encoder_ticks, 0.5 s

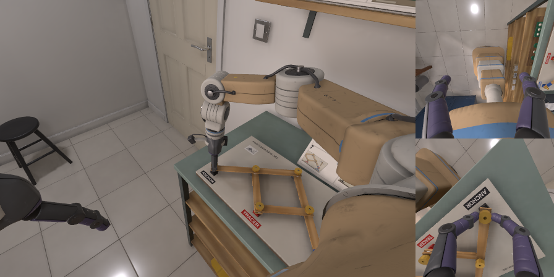R joints 77 42 -89 67 -78 -6 157, 438 -387 68, 0 0 -100, 74 -67 0, 19, tips 0 -17 146, 0 18 146. L joints 127 2 -89 104 -81 36 -74, 284 48 350, -1 0 -100, 0 -100 0, 126, tips 0 75 146, 0 -74 147. Torso joints 582. Base. Head -40 42. Camera 81 -56 638, 57 -48 -67, -64 -77 0
2920,2521,1031,2812,1161,1977,3831,19,0,-17,146,0,18,146,3498,2066,1031,3233,1124,2462,1203,126,0,75,146,0,-74,147,582,0,0,2048,1592,2527

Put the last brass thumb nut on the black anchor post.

2919,2522,1030,2814,1163,1975,3830,32,0,-25,146,0,25,146,3498,2066,1031,3234,1124,2462,1204,126,0,75,146,0,-74,147,582,0,0,2048,1593,2527
